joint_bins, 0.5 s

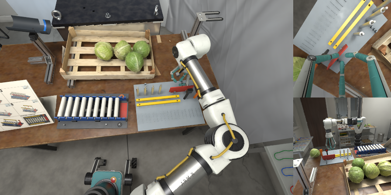R joints 111 58 -100 81 97 -91 4, 661 -465 157, 2 2 -100, 95 31 3, 21, tips 0 -17 200, 15 8 199, -14 8 200. Torso joints 253. Base. Camera 227 -263 868, 41 -2 -91, 3 -100 3

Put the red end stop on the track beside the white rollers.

115 122 122 108 128 139 137 31 128 128 128 128 128 128 128 128 128 128 128 128 128
